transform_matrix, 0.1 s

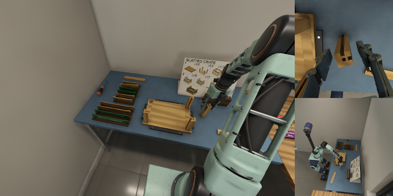R 521 -150 101, 0 0 -100, 32 -95 0, 58. Base. Head 12 48. Camera -3 151 695, 66 14 -74, 20 -98 0
matrix: 0.947 0.322 0.002 0.521 0.322 -0.947 0.004 -0.150 0.003 -0.003 -1.000 0.101; gripper: 0.058
base: 0.000 0.000 0.000
head: 0.205 0.836

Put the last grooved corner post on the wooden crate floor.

gripper: 0.018
